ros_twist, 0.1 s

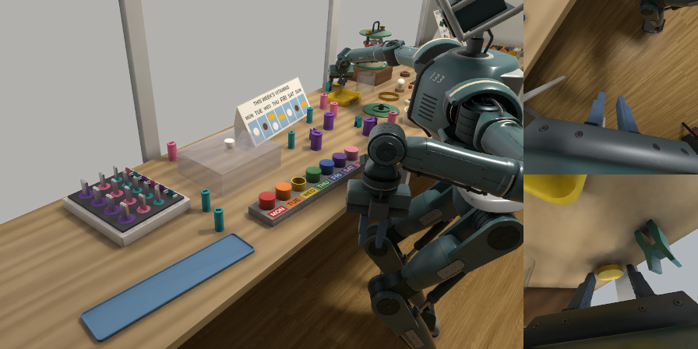R 347 -879 19, 12 -61 -78, 98 20 -1, 56. L 299 520 152, 1 0 -100, -100 2 -1, 21. Base. Camera 413 1218 685, 13 -86 -50, -99 -15 0

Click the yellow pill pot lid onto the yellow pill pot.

right_twist: {linear: {x: 0.000, y: 0.000, z: 0.000}, angular: {x: 0.00, y: 0.00, z: 0.00}}
right_gripper: {position: 0.034}
left_twist: {linear: {x: 0.000, y: 0.000, z: 0.000}, angular: {x: 0.00, y: 0.00, z: 0.00}}
left_gripper: {position: 0.021}
cmd_vel: {linear: {x: 0.000, y: 0.000}, angular: {z: 0.00}}
